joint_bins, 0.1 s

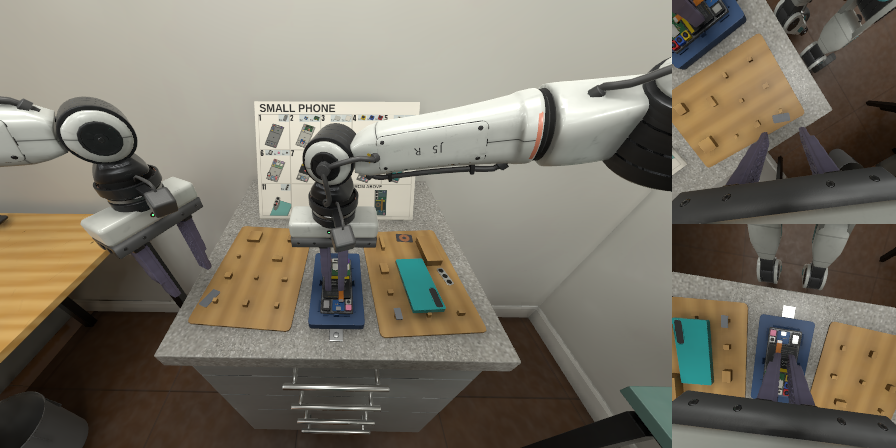R joints 110 9 -109 90 -70 76 -104, 436 3 36, 0 0 -100, 1 100 0, 13. L joints 125 53 -122 109 108 -81 112, 428 268 67, 0 0 -100, -89 45 0, 56. Torso joints 310. Base. Head 0 40. Camera 153 0 419, 77 0 -64, 0 -100 0

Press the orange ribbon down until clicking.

130 128 130 128 129 130 128 25 128 128 128 129 128 128 128 112 128 128 128 128 128 128
